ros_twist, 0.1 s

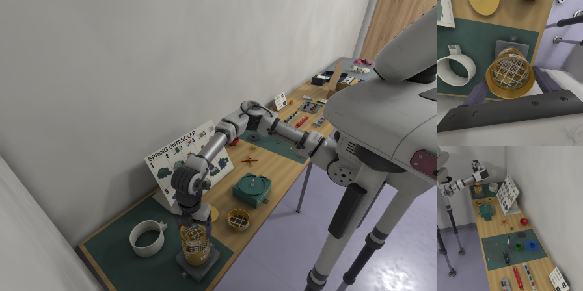R 369 497 178, 0 0 -100, -70 -71 0, 90. Base. Camera -60 595 814, 74 -35 -57, -45 -89 -4

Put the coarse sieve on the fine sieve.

twist: {linear: {x: -0.001, y: 0.013, z: -0.074}, angular: {x: 0.00, y: 0.00, z: 0.00}}
gripper: {position: 0.081}
cmd_vel: {linear: {x: 0.000, y: 0.000}, angular: {z: 0.00}}
